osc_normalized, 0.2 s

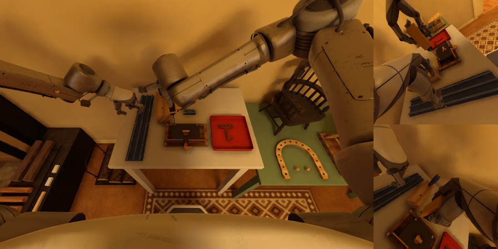R 568 78 230, -1 -5 -100, 97 23 -2, 36, tips 14 23 134, 25 75 136, 6 75 135, -11 75 131. L 557 255 153, 0 -1 -100, -18 98 -1, 27, tips 15 -20 122, 16 -81 124, 7 -47 80, -11 -44 71. Base. Head 0 55. Camera 129 3 681, 57 0 -82, 0 -100 0

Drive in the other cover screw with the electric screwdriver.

[0.002, 0.000, -0.038, 0.000, 0.000, 0.000, 0.60, 0.000, 0.000, -0.006, -0.001, -0.008, -0.006, 0.000, 0.000, 0.000, 0.000, 0.000, 0.000, 0.000, 0.000, 0.000, 0.000, 0.000, 0.000, 0.47, 0.000, 0.000, 0.000, 0.000, 0.000, 0.000, 0.000, 0.000, 0.000, 0.000, 0.000, 0.000, 0.000, 0.000, 0.000, 0.000, 0.000]
